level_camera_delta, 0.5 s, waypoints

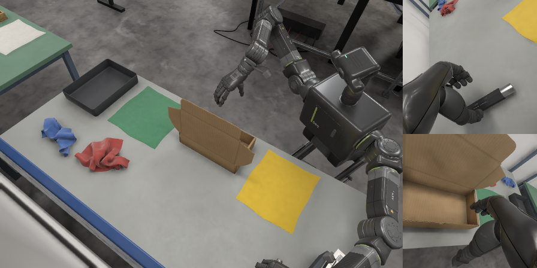R 156 853 824, 0 100 0, -87 0 -50, 96, tips 15 -12 123, 21 106 124, 4 106 125, -13 107 122, -28 104 102. L 262 967 146, 0 100 1, 82 1 -57, 60, tips 15 -10 124, 21 -84 126, 4 -85 125, -12 -85 122, -27 -87 109. Base. Camera 1883, 2 80 59, 100 -3 0

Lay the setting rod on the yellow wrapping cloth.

R501500500500500500500 L499504496499502500501t500500500i500500500m500500500r500500500 B500500500
